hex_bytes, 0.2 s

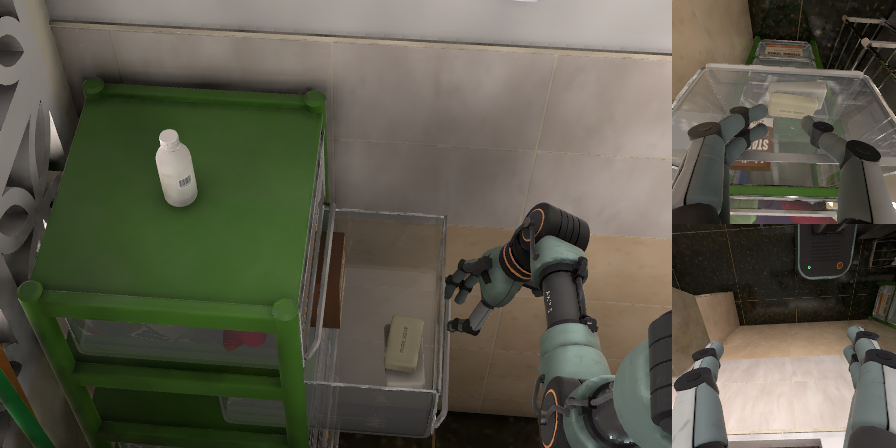R 880 897 594, 0 100 0, -100 0 9, 126, tips 0 -75 146, 12 74 147, -12 74 147. L 162 1351 823, -49 87 4, -9 0 -100, 34, tips 0 26 146, 12 -25 146, -12 -25 146. Camera 1476, -1 81 59, 100 1 0

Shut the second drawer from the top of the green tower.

80080180080080080000080080080080080080080080080066A8098E780A793801BAA800800800800800800800800800
